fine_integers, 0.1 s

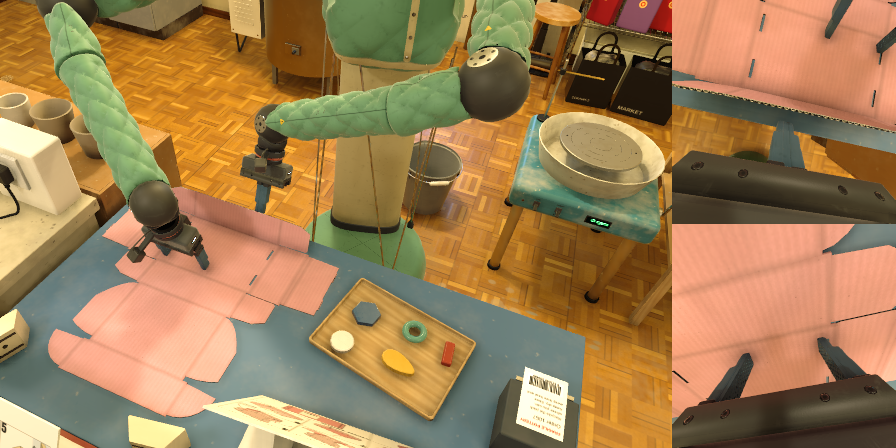R 667 -409 16, -22 6 -97, -27 -96 0, 90. L 518 -267 50, 39 -11 -92, -27 -96 1, 0. Camera 1379 -34 888, -71 -4 -71, -11 99 5
66694,-40858,1650,-30613,4195,3553,9001,51836,-26726,4978,29864,-4105,6269,0

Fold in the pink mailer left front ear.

66129,-40563,165,-30536,4151,3807,9001,53477,-22540,3709,29820,-4094,6453,0
